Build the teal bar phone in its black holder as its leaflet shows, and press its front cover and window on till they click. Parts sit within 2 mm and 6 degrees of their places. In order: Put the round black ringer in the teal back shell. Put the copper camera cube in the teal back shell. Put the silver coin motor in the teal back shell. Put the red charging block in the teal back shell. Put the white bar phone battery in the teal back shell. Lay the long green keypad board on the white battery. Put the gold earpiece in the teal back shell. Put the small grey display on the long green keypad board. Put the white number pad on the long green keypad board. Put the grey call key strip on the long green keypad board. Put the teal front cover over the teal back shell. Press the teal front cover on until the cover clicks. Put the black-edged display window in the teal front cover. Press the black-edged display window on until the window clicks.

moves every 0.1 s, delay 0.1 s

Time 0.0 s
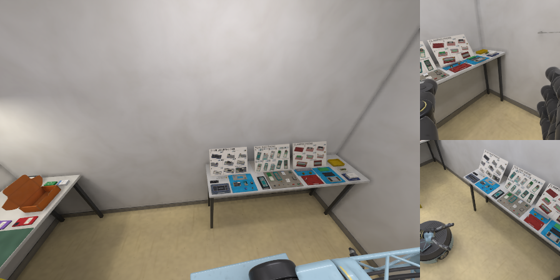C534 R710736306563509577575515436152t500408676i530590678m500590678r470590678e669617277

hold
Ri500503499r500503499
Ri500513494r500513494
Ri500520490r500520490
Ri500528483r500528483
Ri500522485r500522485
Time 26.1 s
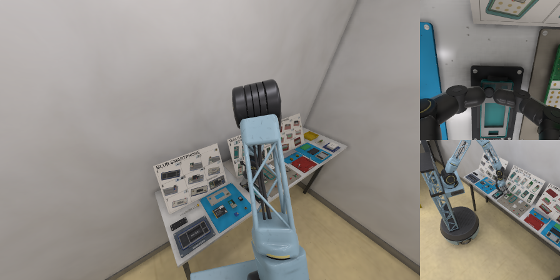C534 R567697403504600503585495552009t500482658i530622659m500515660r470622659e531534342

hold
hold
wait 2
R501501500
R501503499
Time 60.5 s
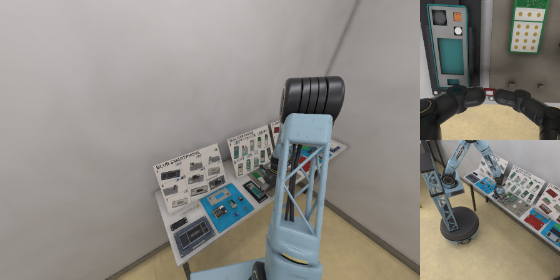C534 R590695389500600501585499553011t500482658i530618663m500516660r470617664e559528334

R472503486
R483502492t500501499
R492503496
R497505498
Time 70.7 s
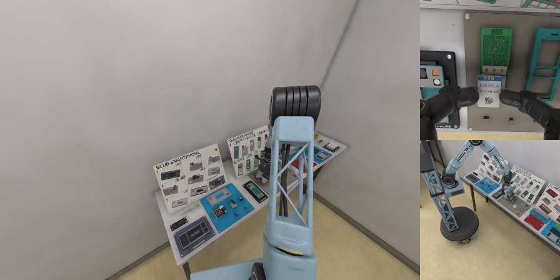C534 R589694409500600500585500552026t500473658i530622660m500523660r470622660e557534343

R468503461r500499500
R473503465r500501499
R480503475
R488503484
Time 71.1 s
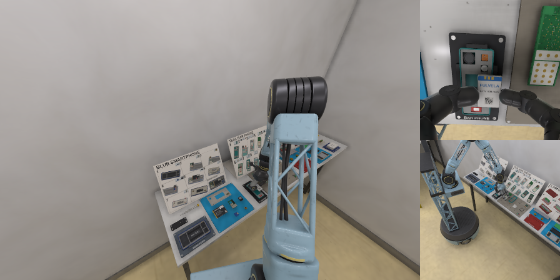C534 R578695395500600500585500552026t500473658i530622660m500523660r470619662e552529337

R494504493499499500500
R498505498
R500505500
R500504500500500501500
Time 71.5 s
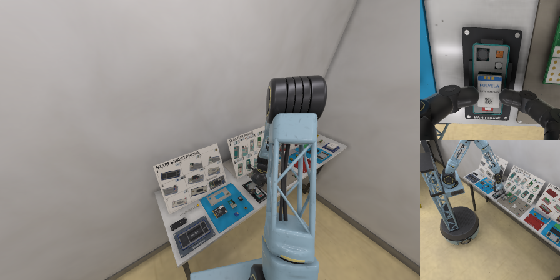C534 R576697393500600499585500553026t500473658i530622660m500523660r470620662e552529337

R500503500
hold
hold
R500500500
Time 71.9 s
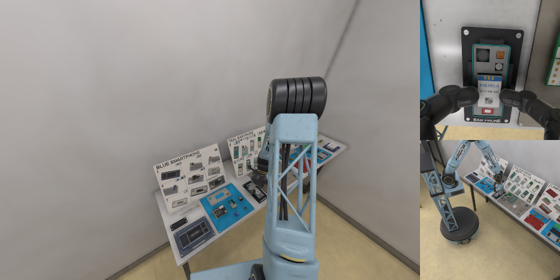C534 R576698393499600500585501553026t500473658i530622660m500523660r470620662e553530338

hold
hold
R500500500
R500501500
R500502500
R500502500
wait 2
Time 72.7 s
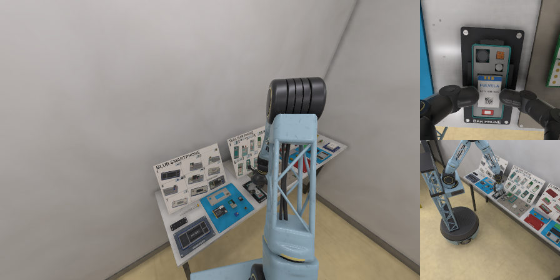C534 R576698393499600500585501553026t500473658i530622660m500523660r470620662e553530338

hold
Rr500501499
Rt500501500m500499500r500501500
Rt500499500m500501500
Rr500501499
Rt500498500m500502500
Ri500501499m500503500r500502498
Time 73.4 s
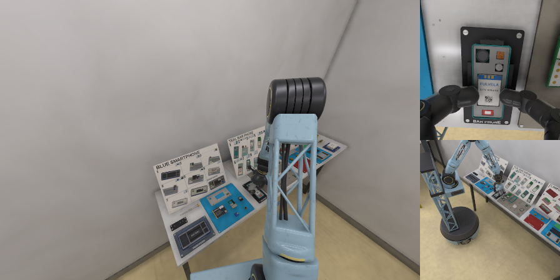C534 R576698393499600500585501553027t500473658i530622660m500523660r470620661e553530338

Ri500502498r500503497
Rr500504497
Ri500502498
Rr500502498
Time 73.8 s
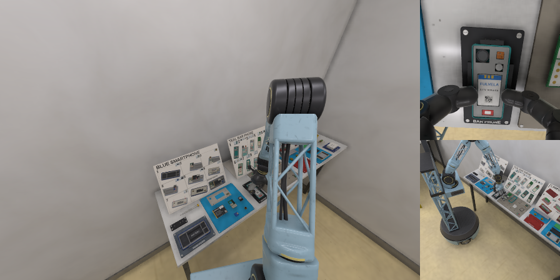C534 R576698393499600500585501553031t500472658i530623658m500526660r470624658e553530338

Ri500501499
hold
hold
R500497500
R500494500t500499500m500502500
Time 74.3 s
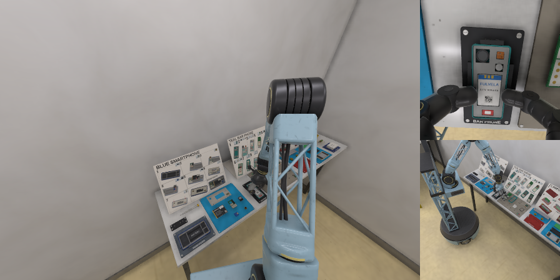C534 R576698393499600500585501553031t500471658i530624657m500526660r470624657e553530338

R503491505501500500500t500495500m500505500
R506491512503500501500m500506500
R512493524505500503500
R518497534507500505500m500502500
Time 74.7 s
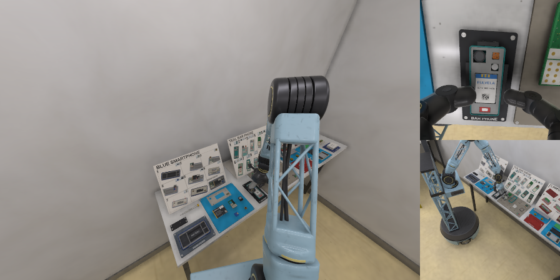C534 R578695397498600502585500553040t500468658i530624657m500531660r470624657e556529337

R521499539509501505500
R521500539509501505500t500499500
R518500536509500505500
R516501532508500505500
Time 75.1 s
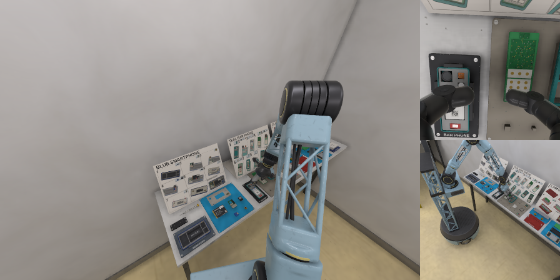C534 R586695413492599513585500552042t500466658i530624657m500532660r470624657e568533340

R513502522506501504500
R508501514504501502500
R503503507
R501505502
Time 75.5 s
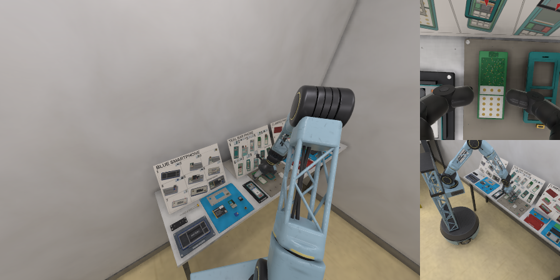C534 R590695421488597520585500552042t500466658i530624657m500532660r470624657e574536341

R500505500501500500500
R500503500
R499502500
hold
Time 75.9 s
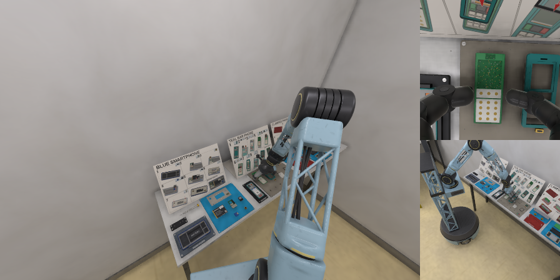C534 R590697421488597520585500552042t500466658i530624657m500532660r470624657e575537342

hold
R500499500
hold
hold
R500502500
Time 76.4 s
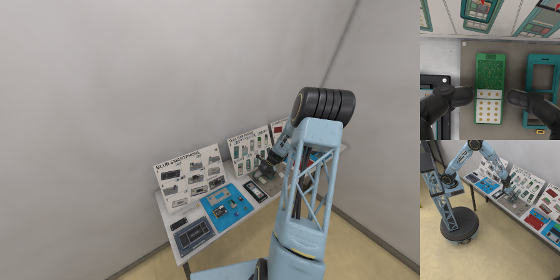C534 R590697421488597521585500552042t500466658i530624657m500532660r470624657e575537342

R500505499
R500506499
R500505500
hold
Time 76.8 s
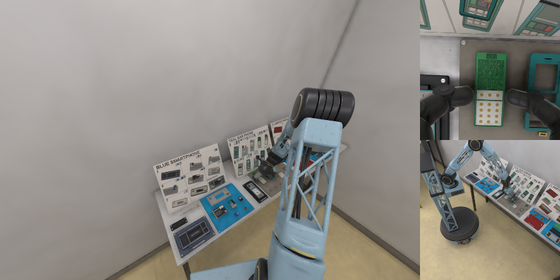C534 R590699421488597521585500552042t500466658i530624657m500532660r470624657e576538343

hold
Rt500503500m500498500
Rt500506500m500495500
Rm500495500
Rm500495500
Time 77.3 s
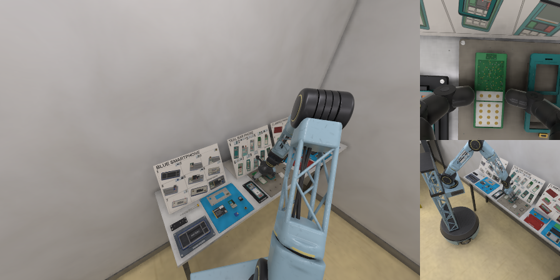C534 R590699421488597521585500552037t500469658i530624657m500529660r470624657e576538343

Rt500499500i500499501m500498499r500499501
Rt500499499i500497503r500497503
Ri500496504r500496504
Rt500501499m500498499r500496504
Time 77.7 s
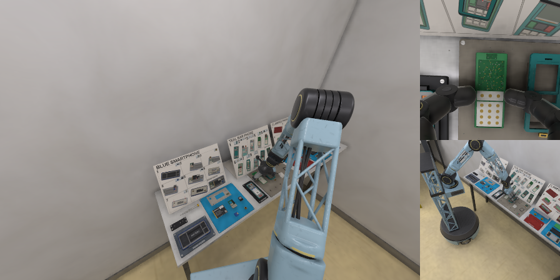C534 R590699421488597521585500552037t500469658i530623658m500529660r470623658e576538343

Ri500499501r500496503
Rr500499501
hold
Rr500499501
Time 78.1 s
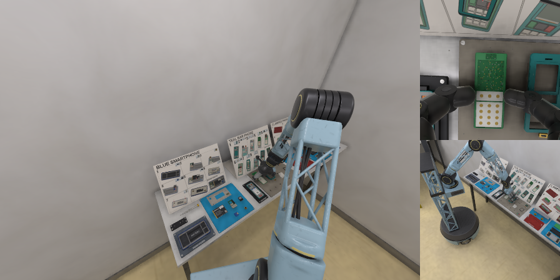C534 R590699421488597521585500552037t500469658i530621660m500529660r470621661e576538343

R500499500r500500499
R500497500
R500495500r500500499
R500492499r500499501
R497490495
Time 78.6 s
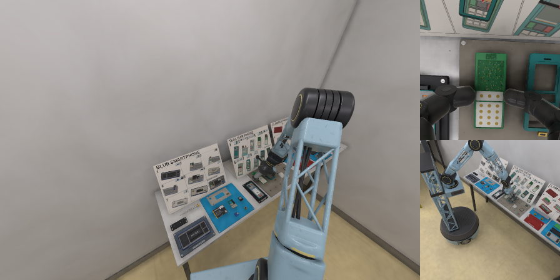C534 R590698421488597521585500552037t500469658i530621660m500529660r470619661e576537342

R494489488
R487492477
R482496467
R478499462
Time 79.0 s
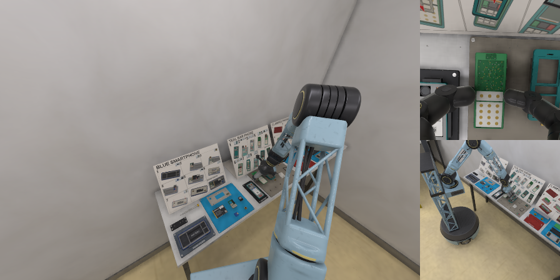C534 R586694415488597521585500552037t500469658i530621660m500529660r470618662e573532335

R478500461
R480501465
R484501470
R488502479
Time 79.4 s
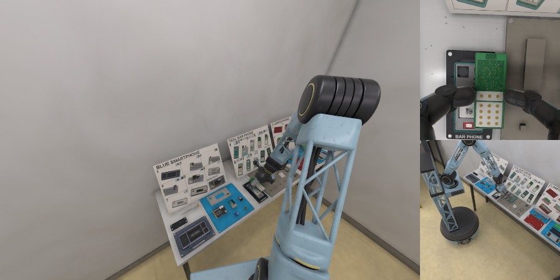C534 R578694400488597521586499552037t500469658i530621660m500529660r470618662e572526328

R493503486
R496505494
R499505498
R500505500
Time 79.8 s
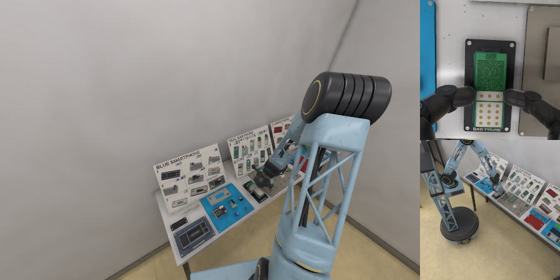C534 R575696395488597521585500552037t500469658i530621660m500529660r470618662e573526328

R501504500
R500503500
R500502500
hold
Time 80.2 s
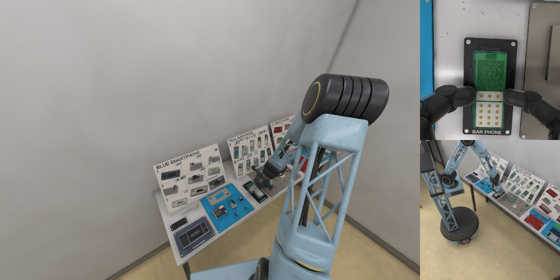C534 R575697395488597521585500552037t500469658i530621660m500529660r470618662e573527328

hold
hold
R499500499500501501500
R499501499
R500502500
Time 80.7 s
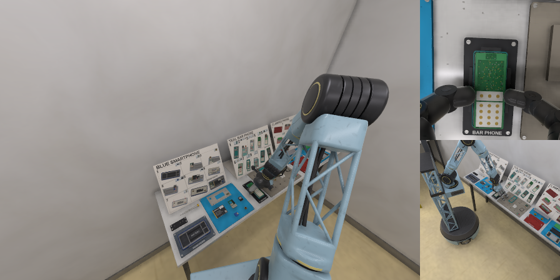C534 R575698395487597521586501551037t500469658i530621660m500529660r470618662e574527328

R500502500501500500500
R500501500
hold
hold
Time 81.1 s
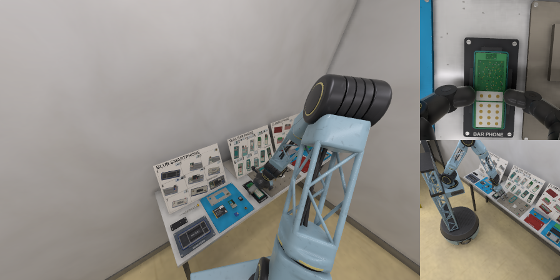C534 R575698395487597521586500551037t500469658i530621660m500529660r470618662e575527329

R500499500
hold
hold
R500501500
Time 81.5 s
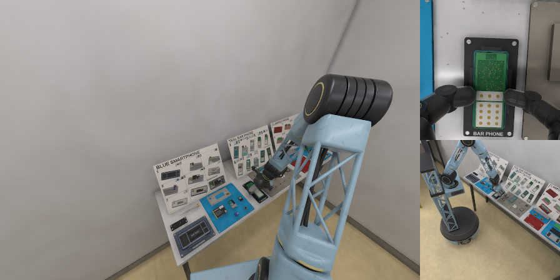C534 R575698395487597521586500551037t500469658i530621660m500529660r470618662e575527328

hold
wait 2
R500499501
hold
hold
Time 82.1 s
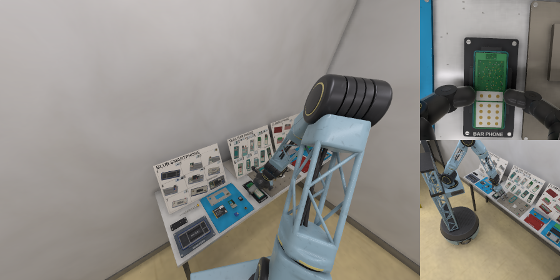C534 R575698395487597522586500551037t500469658i530621660m500529660r470618662e575527328

R500501500
hold
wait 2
Rt500501500m500499500
Rt500499500m500499500
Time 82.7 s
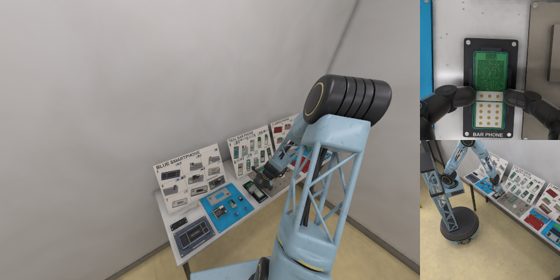C534 R575698395487597522586500551037t500469658i530621660m500529660r470618662e575527328

Rm500501500
hold
Rt500498500m500502500
Rt500498500m500503500
Rt500497500m500503500
Rm500503500
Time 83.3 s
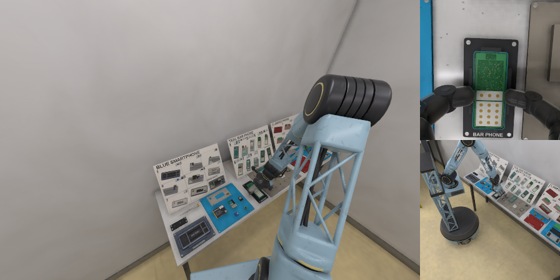C534 R575698395487597521586500551039t500467658i530621660m500530660r470618662e575527328

hold
Rt500499500i500501499m500501500r500501499
Rt500501500i500502498r500504497
Rt500501500i500503498m500499500r500505496
Ri500504496r500505496
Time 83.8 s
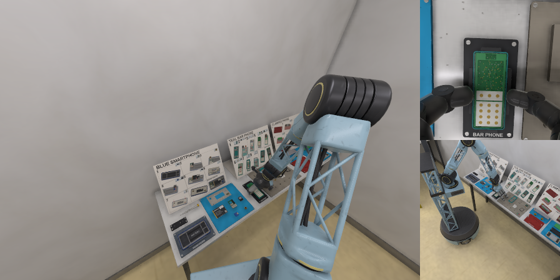C534 R575698395487597521586500551043t500466658i530621660m500532660r470622660e575527328

R500498500
R500495500i500502498
R503493502t500504500i500501499m500497500
R509493505t500508500m500494500
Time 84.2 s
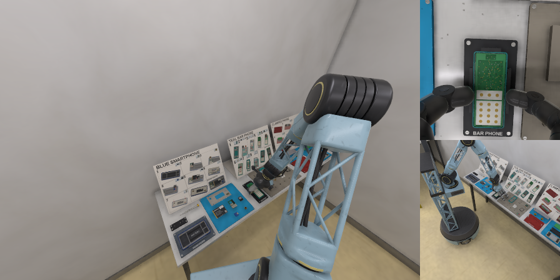C534 R575697395487597522586500551041t500467658i530624657m500531660r470624657e574527328

R522495511501501500500t500511500m500491500
R536496518t500511500m500489500
R546497523502502499500t500509500m500490500
R549498526502502499500m500495500
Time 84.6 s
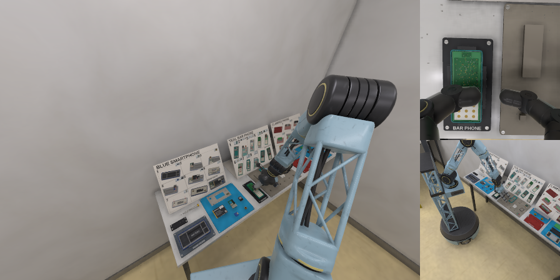C534 R588695402488597523587499550018t500478658i530624657m500520660r470624657e578529328

R549500525502503499500t500499500m500496500
R549500526503502499500t500501500m500498500
R546501524503502498500t500498500i500500501m500499500
R541501521502502498500i500498502m500499500r500499501
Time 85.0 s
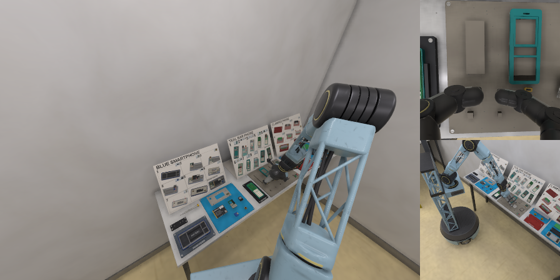C534 R608695412490596526588497547014t500479658i530625657m500517660r470624657e587534332

R532504517502502499500t500502499i500499500r500500499
R522507512t500501500i500499501r500499500
R512508506t500502500i500503497r500501499
R504507502t500502500i500505496r500503497
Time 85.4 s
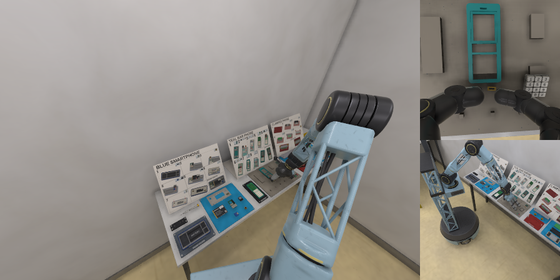C534 R618698418490596528589496546013t500480658i530622660m500516660r470620661e592539336

R500505501r500503497
R500504500r500505496
Ri500501499r500503497
hold
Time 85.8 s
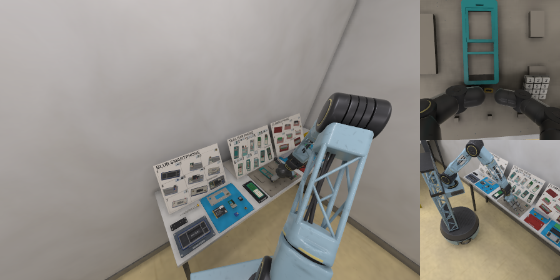C534 R618699418491596528589495546011t500481658i530625657m500516660r470621660e593540336

R500500499r500505496
Rr500505496
hold
R500501500
R499502500
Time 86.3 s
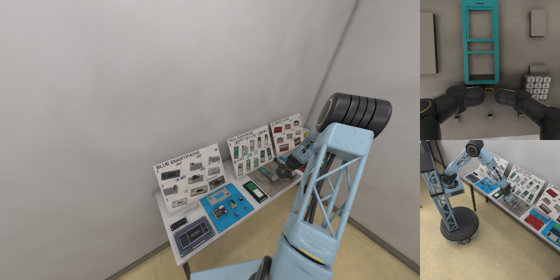C534 R618699418491595528589495546011t500481658i530625657m500516660r470624657e593540336

R499504500500499500500
R499504500
R500503500
hold
